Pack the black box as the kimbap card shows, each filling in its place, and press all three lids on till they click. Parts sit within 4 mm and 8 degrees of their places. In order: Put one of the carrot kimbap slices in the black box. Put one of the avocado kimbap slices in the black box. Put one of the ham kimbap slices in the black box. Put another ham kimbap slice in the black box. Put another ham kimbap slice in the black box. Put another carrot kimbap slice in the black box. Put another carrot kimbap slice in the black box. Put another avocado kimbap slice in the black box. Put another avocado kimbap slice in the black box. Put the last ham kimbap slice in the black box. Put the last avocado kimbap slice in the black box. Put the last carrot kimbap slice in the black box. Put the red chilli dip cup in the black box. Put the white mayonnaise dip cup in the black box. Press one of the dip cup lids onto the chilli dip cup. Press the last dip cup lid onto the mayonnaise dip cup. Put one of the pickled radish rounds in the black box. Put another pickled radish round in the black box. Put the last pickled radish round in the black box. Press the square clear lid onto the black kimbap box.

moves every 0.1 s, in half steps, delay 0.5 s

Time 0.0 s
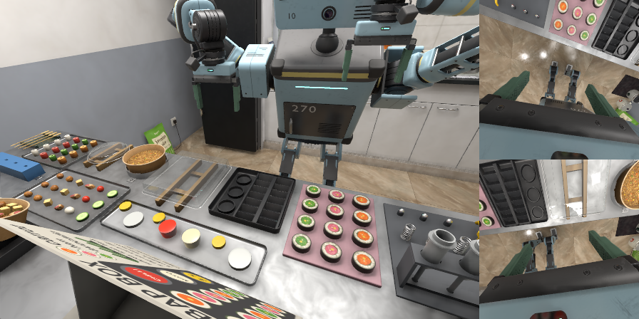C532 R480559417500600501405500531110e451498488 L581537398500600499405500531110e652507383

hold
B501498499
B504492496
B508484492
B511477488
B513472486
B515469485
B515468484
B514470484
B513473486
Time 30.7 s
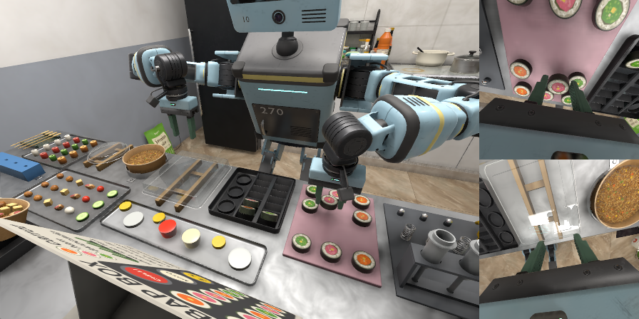C532 R450582419500600500408500540056e404536481 L550602357506599513408500540042e623546363

L426490508468500516500
L437496505471502513500
L454500503479502508500
L473500503487500506500
L490500501
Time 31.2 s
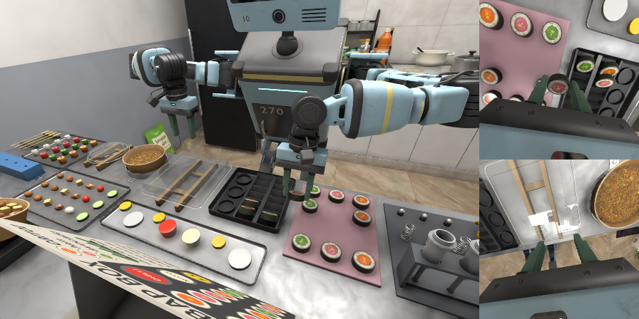C532 R450582419500600500408500540056e404536481 L528596359492598480408501540042e610540362

hold
hold
L500522500
L502542501
L502552501
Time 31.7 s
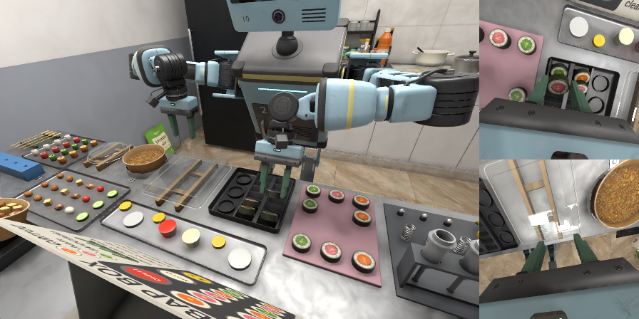C532 R450582419500600500408500540056e404536481 L515595360483591461408500540042e598538361

L500548500
L500536500
L500520500500500500506
L500508500
hold
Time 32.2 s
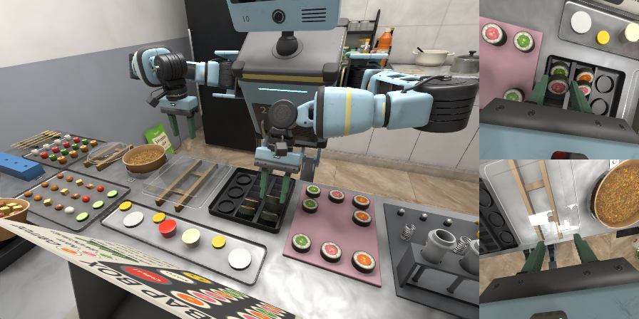C532 R450582419500600500408500540056e404536481 L515602360483591461408500540042e598541361

hold
L500498500
L500488500
L502476501
L508464502503500499500
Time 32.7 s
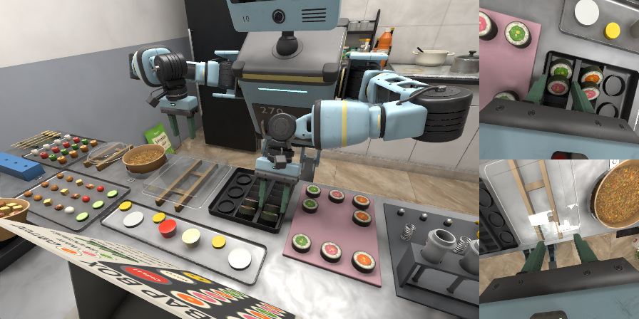C532 R450582419500600500408500540056e404536481 L515608360483591461408500540048e597546361

L517458503506500497505
Re499500502 L537470508516500493500e533476503
L559488514524500491500
L573500518528500488500
L578506518531500486500
L579510519531500486500
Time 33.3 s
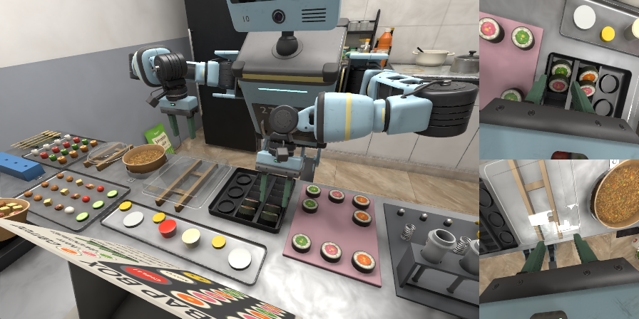C532 R450582419500600500408500540056e404536481 L517602361483591463408500540048e599543361

L580512522531500486500
L581512520531500486500
L579510519531500486500
L578510518531500486500e549510515
L573510518529500487500e546508516
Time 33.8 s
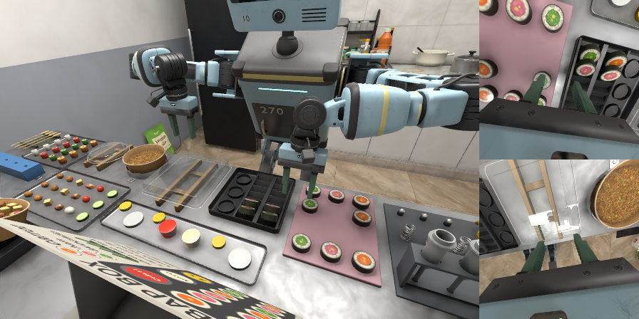C532 R450582419500600500408500540056e404536481 L534600364493599486408500540053e612541362

L555506514520498489500e532504512
L536504510513500494500
L518502506506500497500
L506502501
hold
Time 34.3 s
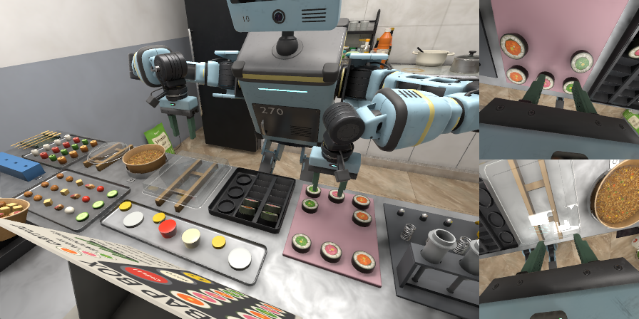C532 R450582419500600500408500540056e404536481 L557604370506599515409500540053e628545365

hold
L498518499
L498536499500500500497
L500536500
L500524500
L500512500500500500497
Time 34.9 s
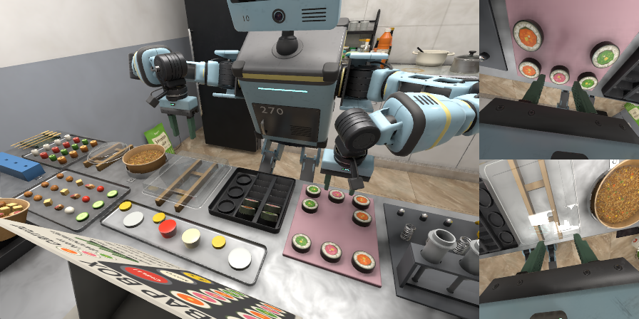C532 R450582419500600500408500540056e404536481 L563604371510597523408500540053e634546367

hold
hold
L500500500500500500497
hold
L500500500500500500497
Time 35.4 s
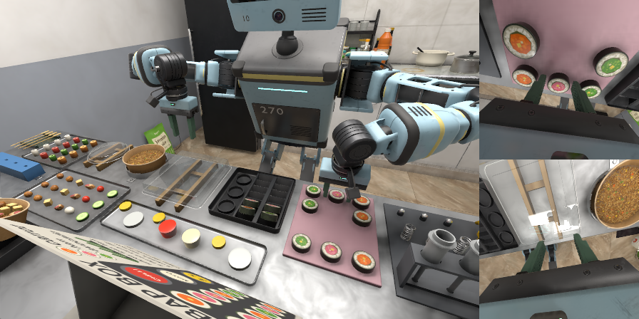C532 R450582419500600500408500540056e404536481 L563611371510597524408500540050e633549367

hold
L500498500
L500486500
L496472500
L477460500494500503500
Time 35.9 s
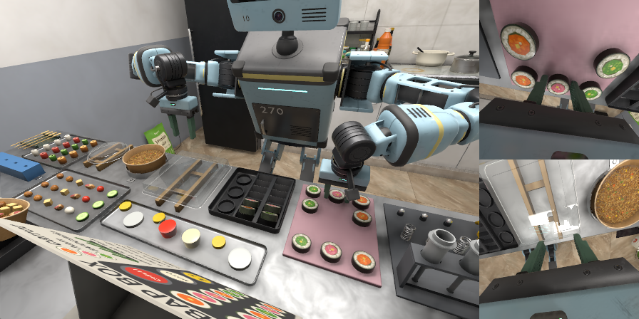C532 R450582419500600500408500540056e404536481 L563612371511597524408500540043e633549367

L451454501484500507500
L424462504476500509500e446470482
L401472502470500512500e426466480
L392476502466500515500
L390478502465500516500
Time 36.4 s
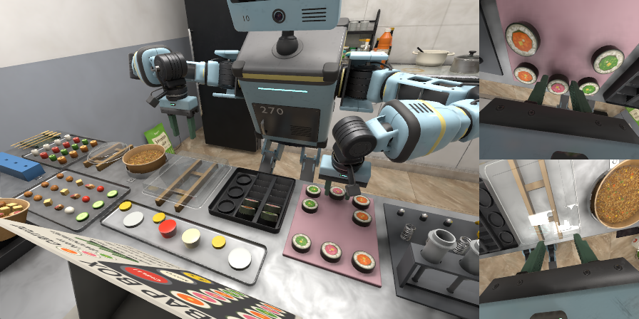C532 R450582419500600500408500540056e404536481 L562608371510597523408500540042e633548367

L391484503466500515500
L391486503466500515500
L391490503466500515500e400476504
L397496502468502516500
L420498502474502513500
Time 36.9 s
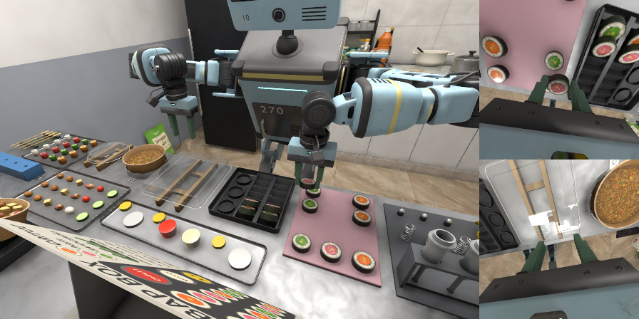C532 R450582419500600500408500540056e404535481 L538598372499600497408500540042e617541363

L449500500482500508500
L475502499
hold
L501500498499500502500
hold
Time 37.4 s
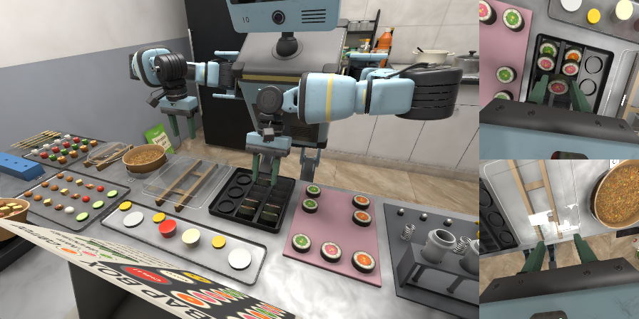C532 R450582419500600500408500540056e404536481 L509596373485593467409500540042e590536363

hold
L499520502
L499542502
L499554502
L500550500
